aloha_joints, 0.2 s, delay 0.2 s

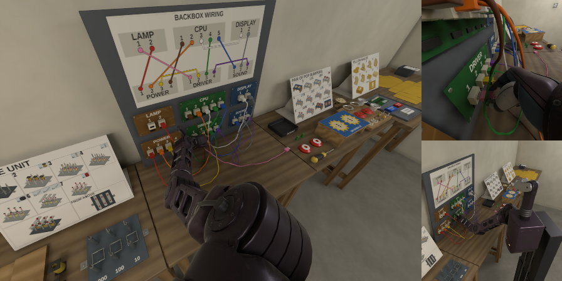R joints 39 14 69 54 -70 -38 110, 429 -645 969, 53 -48 -70, -69 -73 -2, 5, tips 8 29 103, 13 54 106, 6 38 53, -9 36 47, -18 35 42. Torso joints 851. Base. Head -65 43. Camera 83 -77 1578, 31 -66 -68, -90 -43 0
[0.681, 0.251, 1.197, 0.934, -1.221, -0.658, 1.912, 0.06, 0.008, 0.029, 0.103, 0.013, 0.054, 0.106, 0.006, 0.038, 0.053, -0.009, 0.036, 0.047, -0.018, 0.035, 0.042, 0.851, 0.000, 0.000, 0.000, -1.131, 0.752]

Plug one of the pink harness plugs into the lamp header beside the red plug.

[0.733, 0.287, 1.213, 0.881, -1.199, -0.718, 1.852, 0.00, 0.016, 0.059, 0.088, 0.020, 0.020, 0.088, 0.005, 0.038, 0.053, -0.009, 0.036, 0.047, -0.018, 0.035, 0.042, 0.851, 0.000, 0.000, 0.000, -1.130, 0.752]
